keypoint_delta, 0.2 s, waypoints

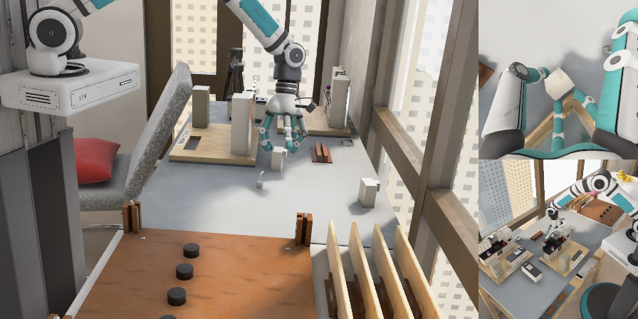R 130 465 1263, -6 96 -27, -97 0 22, 59, tips 0 -37 147, 112 -36 130, 22 31 147, -22 30 147, -112 -36 130. Base. Camera 518, 1 37 93, 100 -4 0

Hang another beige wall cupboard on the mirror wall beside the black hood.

R500511500495500502507501499t500504499i500500499m497496499r503497499l500500499 B500500500
